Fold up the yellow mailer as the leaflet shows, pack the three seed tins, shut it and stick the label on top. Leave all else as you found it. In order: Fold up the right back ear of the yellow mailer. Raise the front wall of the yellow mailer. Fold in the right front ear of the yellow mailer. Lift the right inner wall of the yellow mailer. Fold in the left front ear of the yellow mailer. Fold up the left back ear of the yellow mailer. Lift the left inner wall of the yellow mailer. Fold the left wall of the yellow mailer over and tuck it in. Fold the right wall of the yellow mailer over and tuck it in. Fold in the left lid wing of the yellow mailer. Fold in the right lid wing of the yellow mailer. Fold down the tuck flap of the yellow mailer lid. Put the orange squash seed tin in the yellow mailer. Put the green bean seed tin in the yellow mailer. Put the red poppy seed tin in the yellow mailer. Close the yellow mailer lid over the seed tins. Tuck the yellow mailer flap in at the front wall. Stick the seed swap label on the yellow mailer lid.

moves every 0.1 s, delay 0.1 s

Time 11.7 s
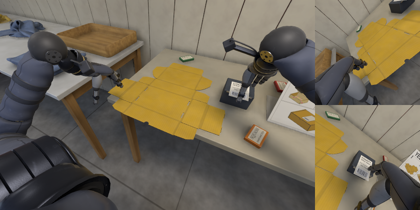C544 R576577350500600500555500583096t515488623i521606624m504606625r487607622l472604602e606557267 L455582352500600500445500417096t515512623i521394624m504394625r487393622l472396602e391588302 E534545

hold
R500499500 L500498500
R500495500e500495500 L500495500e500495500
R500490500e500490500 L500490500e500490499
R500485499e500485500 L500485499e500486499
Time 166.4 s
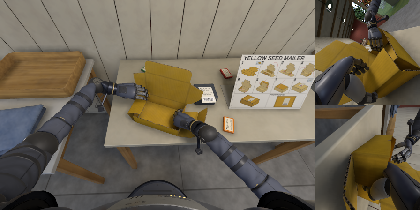C555 R532663348515561578401504516000t517544621i522556626m505552625r487550621l473549609e597623246 L476648367547581534412539528063t515492624i521414626m504414625r487414622l472412609e409608287 E500555

L501501501499500499500i500502499m500504500r500504500l500504500
L504503500498500495500t500498500m500505500r500505500l500505500
L508506499498500493500t501500500i500499500m500505500r500505500
L512508497500500499500t501500500m500505500r500505500l500504500
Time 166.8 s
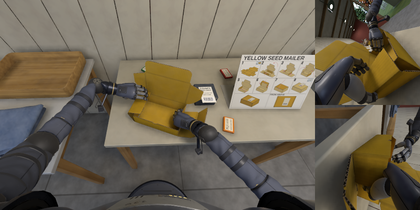C555 R532663348515561578401504516000t517544621i522556626m505552625r487550621l473549609e597623246 L477648367550580534413542527062t514493624i521414625m504418625r487417622l472416609e410608287 E500555

L514510496503500509500m500505500r500505500l500504500
L511511497505500516500m500505500r500505500l500504500
L506513499506500520500m500505500r500505500l500504500
L502513500505500518500m500505500r500505500l500504500
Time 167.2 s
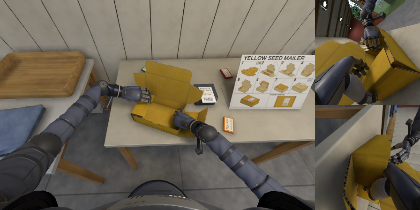C555 R532663348515561578401504516000t517544621i522556626m505552625r487550621l473549609e597623246 L481652365541584536410532529061t515494624i521413626m504424625r487423622l472421609e411609287 E500555

L501511500504500513500i500499500m500504500r500505500l500504500
L499510501503500509500t500498500i499500500m500499500r500499500l500499500
L497513502502500506500t500491500i500503500m500501500r500497500l500498500
L496515502501500506500i500504500
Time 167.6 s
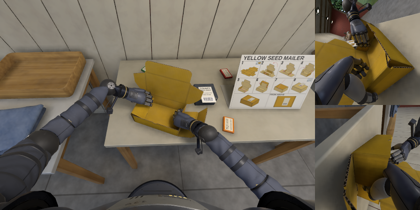C555 R532663348515561578401504516000t517544621i522556626m505552625r487550621l473549609e597623247 L481656366523588542405510530058t515493624i521413626m504427624r487428622l472425609e410607289 E500555

L496516502500499506500
L494517503500499505500
L497507503
L497504501500500502500
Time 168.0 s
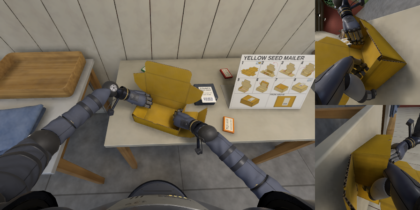C555 R532663348515561578401504516000t517544621i522556626m505552625r487550621l473549609e597623246 L480661366517588544405504530048t515485624i521417626m504427625r487425622l472423609e410607288 E500555

L498504501500500502500
L498505502t500495500i500505500m500506500r500503500l500503500
L497505502500500501500r500505500l500505500
L498504502t500495500i500505500m500506500r500505500l500505500
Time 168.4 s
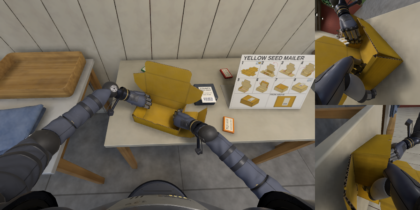C555 R532663348515561578401504516000t517544621i522556626m505552625r487550621l473549609e597623246 L479662366515588544405502530048t515485624i521417626m504427625r487425622l472423609e410607289 E500555

L498504502t500495499i500505499m500507499r500505500l500505500
L499504502502500498500t500493498i500505499m501507499r500505500l500505500
L499505503504500495500t500493498i500505499m501507499r500504500l500505500
L497504502504499491500t500493499i500505500m500506500r500503500
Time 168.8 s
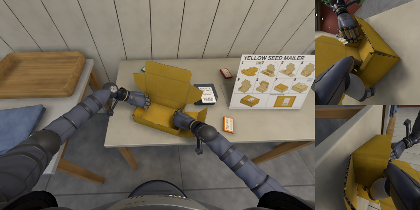C555 R532663348515561578401504516000t517544621i522556626m505552625r487550621l473549609e597623246 L478664367516588546405502530032t515476624i521425625m504434625r487432622l472430609e411608288 E500555

L496502502503499489500t501494500i500505500m500506500r500503500l500503500
L496501502503499489500t501493499i500505500m500506499r500503500l500503500
L497500502502499490500t501493498i500506499m500508498r500504500l500504500
R501512497504499497500 L498500502501499494500t500492498i500506499m500508498r500505500
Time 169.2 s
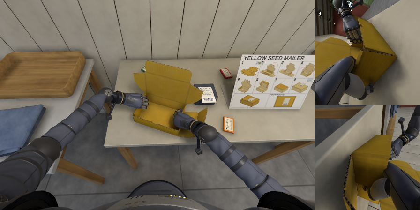C555 R532663348515561578401504516000t517544621i522556626m505552625r487550621l473549609e597623246 L477664367527582550405513530020t516469623i521430625m504438625r487436622l473434609e411611283 E500555

Lt500493498i500505499m500507498r501503499l500502499
Lt500493498i500504499m500507498r501504499l500502499
Lt501491498i500504499m500508498
L499500502501499500500t501490497i500504499r500503499
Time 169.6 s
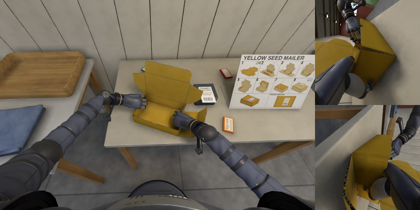C555 R532663348515561578401505515000t517544621i522556626m505552625r487550621l473549609e597623247 L477664367532580551406519530009t516464621i521437624m504442625r488438622l473435609e411612282 E500555

L499501501507499500500t501489497i500504500m501510497r500504499e494502493
L499503501513498501500t501487495i500504499m501511496
L499505500513497501500t501486495i500504499m501512495
L499507500509498500500t501484494i499504499m500513495r500505498
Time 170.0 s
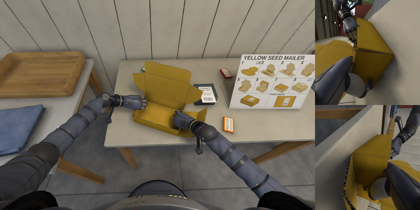C555 R532663348515561578401505515000t517544621i522556626m505552625r487550621l473549609e597623247 L477664367531575559406515530005t517463622i521442623m504442626r487439622l473436609e409613279 E500555

L499512501506499500500t501483493
R501513498504500498500 L499516501t501481493i500505499m500514494
R501513498 L499518501504500500500t501480492i500506498m501514494
L500519501505501501500t502478491i500507497
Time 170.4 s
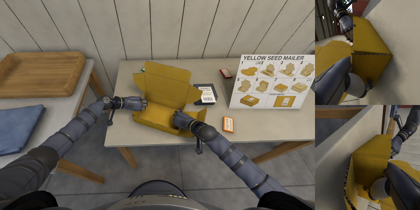C554 R532663349515561578401505515000t517544621i522556626m505553625r487550621l473549609e596623247 L477665368529572563405512529005t516463622i520443623m503442627r487440622l473437609e409614278 E500555

L500518501506501502500
L501517500507500502500t503477490i500508497m501515493
L501513501506500504500
L501508501505501505500t503475489i499509497m502516493r501505498
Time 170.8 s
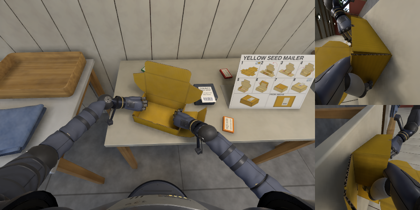C554 R532663349515561578401505516000t517544621i522556626m505553625r487550621l472549609e596623248 L477665368526573564405508529004t516462622i521443623m503442627r487440622l473437609e408614279 E500555

L502507501t504474488i499510496
hold
L501507501t504473486i500511495m501516492l500501500
Lt503472486i500512495m501517492
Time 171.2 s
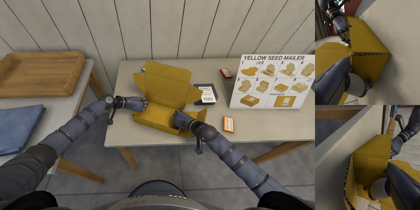C554 R532663348515561578401505515000t517544621i522556626m505552625r487550621l472549609e597623247 L477665367523572565405503530004t516462622i520443623m504443628r488441621l473437609e408613279 E500555

Lt504471485
R500508498503500499500 L501505501501500500500t504470484l500501500
R499504500502499500500 L500503500500499500500t504469483i499513494m501518491
R497503502503495500500 L496503493500494500500
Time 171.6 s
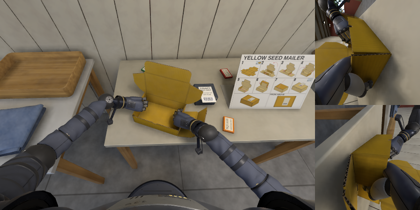C555 R532663348515562577401504515000t517544621i522556626m505552625r487550621l473549609e597623247 L477664367523573564405503531003t516461622i521443623m504443628r488441621l473438609e408613279 E500555

R497503504504490499500 L492503485501490500500t504468482i499514494r500505498l500501500
R497503504503488498500 L490503481501488499500t506466481m505519491
R497503505502487499500 L491503480501487499500
R497503506502487500500 L492503479501487499500
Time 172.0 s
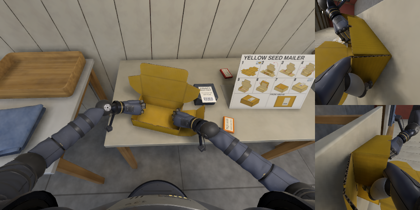C555 R529663349504562579400504501000t518544621i522556626m505552625r488549620l473549609e604618254 L473665361513573567401502517003t514462622i522444623m500443627r487442621l473439609e402613272 E500555

R497503506502487499500 L493502479501487499500
R495503505502487499500 L494502479501487500500
R496503505502488500500 L495502481501488500500
R499503504502493500500 L497502488501492499500
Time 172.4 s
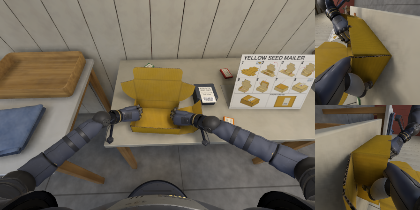C555 R527663351491561578401505485000t518544621i522556626m505552625r488549620l473549609e611606269 L470665353502573568400502500003t514462622i522444623m500443628r487442621l473439609e399616260 E500555

Lt506465480i498514494m505519490l500501500
hold
hold
Rt502525487i498480491m500492495
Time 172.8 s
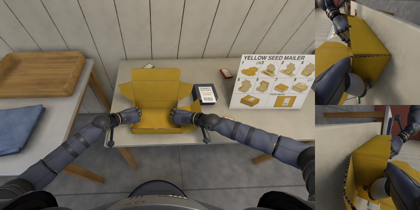C555 R526663352486561578402504479000t518544621i522556626m505552625r488549620l473549609e613601275 L468665350497573569400502494003t515462622i521444623m505443628r487442621l473440609e400618255 E500555

R502500501t500509497i499493498m500497499r500499500
R502498501t500499500i502501500m500501500r500501500l500501500
R500495500501501501500t500498500i505502500m500502500r500502500l499502500
R498484497497507503500t499497500i501503500m500503500r500504500l500504500
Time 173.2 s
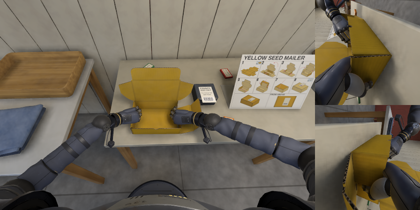C555 R526662352486561578402505479000t519543622i521558626m505554626r487551621l473550609e613601274 L468665350497573569400503493003t515462622i521444623m505443628r487442621l473440609e400618254 E500555

R497472495493515505500t499496500i501504500m500504500r500504500l500505500e492524470
R502464496491517504500t498485502i500511500m500513500r499515501l500517500e492520475
R509457499489512502500t498475502i500517499m500520500r500523500l500524500e501502493
R514455501488505501500t498471502i499523499m500522500r500527500l500524501e511484509
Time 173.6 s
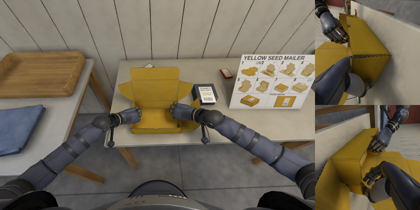C555 R527650350497570572400498498017t517532623i522566626m505563626r487562622l472562610e611608265 L468665350497572569400503494003t515462622i521444623m505443628r487442621l473440609e400618254 E500555

R518458502488501500500t499481501m499517500r501518500l500518500
R525467502489500501500m499510500r501511500l501510500 Lt506465480m500518490r501504499l500501500
R537481501491500502500i500502500l501506499
R546492501494500503500t500499500r500502500l500504499
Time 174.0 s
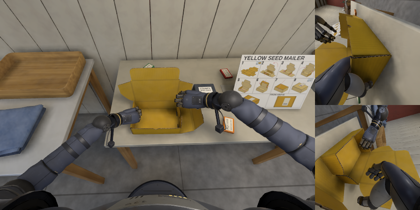C555 R537634350498581559400497501061t515509624i521586625m504584626r488585622l472585610e618598269 L469665350497573569400502493003t515462622i521444623m501444628r487442621l473441609e400618254 E500555

R550496502495500504500
R550497502494500504500
R549496503494500503500
R542504502495500503500
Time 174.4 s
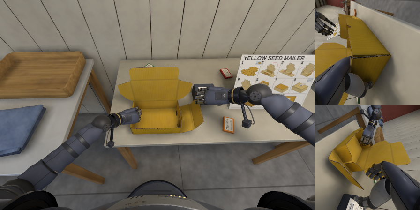C555 R559632350494585552400492502062t515508624i521585625m504585626r488586622l472588609e628586263 L468665350497573568400502494003t514462622i520444623m500444627r487443621l473441609e399618254 E500555

R528522501497500504500
R513537501499500505500
R499544502500500505500
R487539501500500504500 Lt508464479i500513494m505519490l500501500
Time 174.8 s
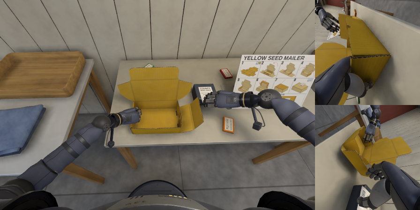C555 R569640351489587549401486502062t515508624i521585625m504585626r488586622l472588609e629586259 L468665350497573568400502494003t514462622i520444623m500444627r487443621l473441609e399618254 E500555

R475520500500500503500
R468503499500500502500
R466495499500500502500
R467494500500500504500m500501499
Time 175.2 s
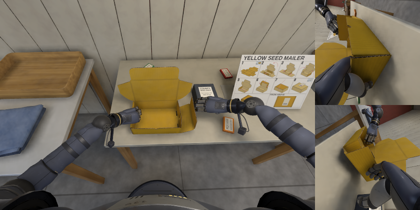C555 R558650351484586548402480502062t515508624i521585625m504585626r488586622l472588609e624595261 L468665350497573569400502494003t515462622i522444623m501444627r488443621l473442609e400618254 E500555

R468494500500500505500
R467495500500500505500
R467498500500500505500
R466500500501500506500i500502500m500500501
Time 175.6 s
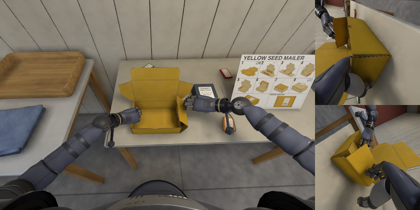C555 R543647350477585548404473502062t515508624i521584625m504586625r488586622l472588609e620599264 L468665350497573569400502493003t515463622i522445623m501444627r488442621l473442609e400618254 E500555

R467503500501500506500
R472505500500500504500i500503500e488510507
R485503500
R496500501500500501500
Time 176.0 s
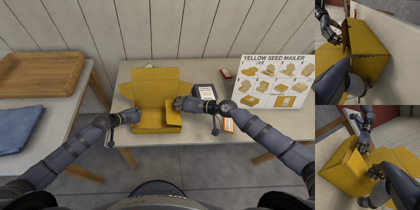C555 R530648350471582549406466502063t515508624i521586625m504586626r488586622l472588609e614604266 L468665350497573569400502493003t515462622i522445623m501444627r488442621l473442609e400618254 E500555

hold
R501501500
Ri501500500
R498502501t500505500i501495500m500495500r500495500l500494500
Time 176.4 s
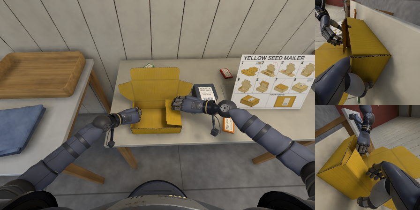C555 R530648350471582549406466501063t515508624i521587625m504586626r488586622l472588609e614605267 L468665350497573569400502493003t515462622i522445623m501444627r488442621l473442609e400618254 E500555

R491505503500498499500i500495500
R487509504500498498500i500495500m500495500r500495500l500495500 Li498514494m504520489r500503499l499501500
R488510503500499496500t500504500i500495500m500494500r500495500l500494500
R491511501500500492500t500504500i500495500m500494500r500495500l500494500
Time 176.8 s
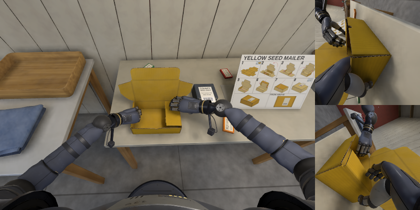C555 R526651351471583548405467500053t515513624i521581625m504580626r488581622l472582609e611606269 L468665350497573569400502493003t515462622i520444623m503444627r487442621l472442609e400618254 E500555

R494511500500500488500t500504500i500495500m500494500r500495500l500494500 Lt508464479i500513494m502519490l500502500
R497512500500500487500t500504500i500501500m500494500r500495500l500494500
R499511501500500489500t499504500m500494500r500495500l500494500
R500510501500500491500t499504500m500494500r500495500l500495500
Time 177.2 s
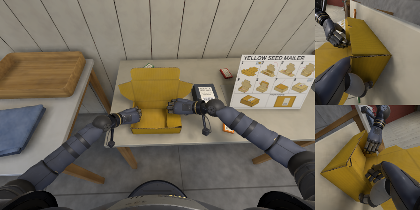C555 R524656351485586548401484500043t515518625i521578625m504573626r488574622l472573609e609606273 L468665350497572569400502493003t515462622i521444623m505444628r487442621l473442609e400618254 E500555

R502509501500500493500t500505500m500500499r500495500l500495500
R502509501499501494500t501507499i500496500m500498499r500498500l500501500 Lm500518490l500503499
R502510501499501495500
R502509500500500496500 Lm499517491
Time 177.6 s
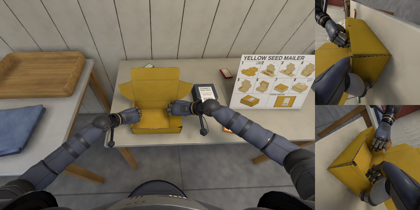C555 R525659352495587548400494500037t515523624i521578625m503571625r488569622l472570609e607607275 L468665350497572569400502493003t516463622i521445623m507444627r487442621l473443609e400618254 E500555

R502507500500500497500 Lt507464478m497515492l500502500
R503505500500500498500t500504500i500497500m501496500r500499500l500499500
R503504501500500498500r500497500l500497500 Lm498516491
R504505501i500497500m501496500r500496500 Lm498517491r501504499l501503499
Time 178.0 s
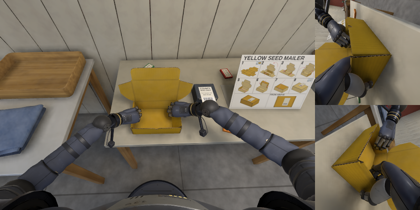C555 R526662352498587549400498500030t516527624i521574625m504569625r488569622l472571609e606607275 L468665350497572569400502493003t516462622i521444623m507444627r487442621l473442609e400618254 E500555

R504505501499500498500t500502499m500495499l500497500
R504506501t500503499i500497499
R504506501t500503499
R505507501501500500500t500503499
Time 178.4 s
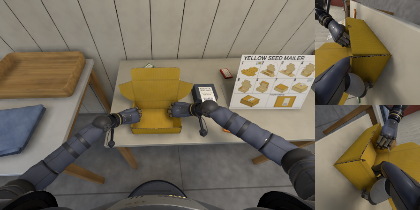C555 R527663352499588548400499500026t516530623i521572625m504568625r488566622l472568609e606607275 L469665350497572569400502493003t516462622i521444623m507444627r488442622l473443609e400618254 E500555

R505507501504500501500t500504499i500497500
R505507502505501504500t500504499m501495499r500498499
R506506501506501508500t501506499i500495500m501493499l500499500
R507504501506501510500t501506499i500495499l500498500
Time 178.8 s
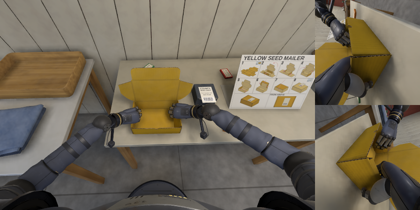C555 R528664352495584554400494500022t515533622i521570625m504568625r488566621l472567609e607608273 L469665350497572569400502493003t516462622i521444623m507444627r488442622l473443609e400618254 E500555

R507503501506501509500t501507499i500494499m500492499
R506502501505501507500t501508498i500493499m500490498l500498500 Lt508464479l501503499
R505502501502501504500t502508498i500493499m500489497r500496499l500498500
Rt502510497i500492498m500488496
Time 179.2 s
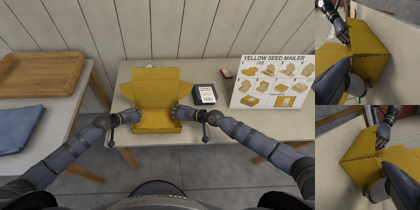C555 R528664352485579560402481499018t515535622i521569625m504568626r487567622l472566609e610607269 L469665350497572569400502493003t516462622i521444623m507444627r488442622l474442609e400618254 E500555

Rt503511496i500492498m500488496l501498500
Rt503513496i499492498m500487496r501495499
Ri499491498
Rt504514496l500497499
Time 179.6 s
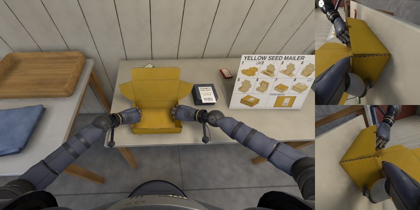C555 R529665352485579560402481499016t514536622i521567625m504566626r488567622l472566609e610607269 L469665350497572569400502494003t516462622i521444623m507444627r488442622l474442609e400618254 E500555

R503501502500501502500t504516494i500491497m501487495r500495498
R504501502500501504500t504517494i500490497m501486495r500494498
R504501502501501505500t505519493i500490497e502500498 Lt509464479m498518491r500505498l502502499
R504501502501500505500e501501497
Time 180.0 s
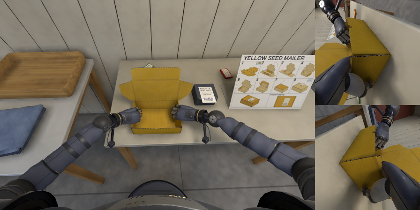C555 R529665352482578559402478499015t514536622i521565624m504565626r487566622l472566609e610607269 L469665350497572569400502494003t516462622i521444623m507444627r488442622l474442609e400618254 E500555

R504501502500500504500t505521491i499490497m500486494l500497500
L499502500500500499500m503517491l501501499
R504501502501501502500t506523491i499489497m500485494
hold
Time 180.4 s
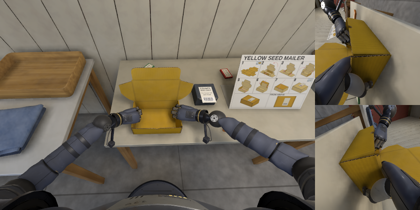C555 R529665352480578559403476499014t514536622i520565624m504565626r487566622l472567609e611607269 L469665350497573568400502494003t515462622i521444623m500444627r487443622l474442609e400618255 E500555

Rt507524489i500489496m500484493l500495499 Ll499500500
Rm500485493
R502501503498500497500t503512496i500495498m500493497r500497499l500498500
R501501503494499491500t500499500i500501500m501500500r500501500l500501500
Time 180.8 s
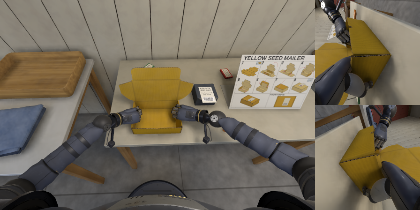C555 R529665352481579558403477499013t514537622i521564624m503565626r487566622l472567609e611607269 L469665350497573568400502494003t515462622i521444623m500444628r487443622l474442609e400618255 E500555

R501501503494499492500t500498500i500502500m501502500r500502500l500502500
Rt500497500i500502500m500502500r500503500l500503500
R501501501499501500500
hold
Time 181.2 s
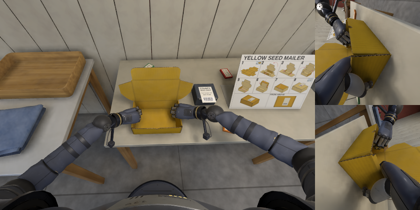C555 R529665352488584553401486499019t514535622i521568625m504568627r487569622l473569609e611603274 L469665350497573568400502494003t515462622i521444623m500444627r487443622l473442609e400618254 E500555

Ri499498500
R500501501t500497502i500502501m500496499r500499500l500499500 Lm505518491l499501500
Rt501497503r500495500l500495500
Rt501499502
Rt501502501r501500500l500494500
